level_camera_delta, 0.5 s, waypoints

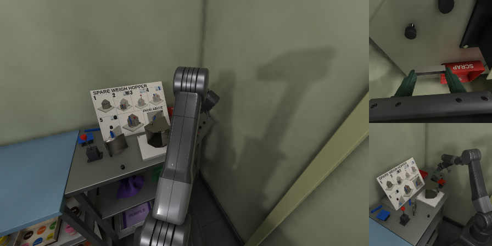R 90 533 851, -26 76 59, -92 0 -40, 57. Base. Camera 601, 0 59 81, 100 0 0

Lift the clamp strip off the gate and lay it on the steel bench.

R500551499500500500489
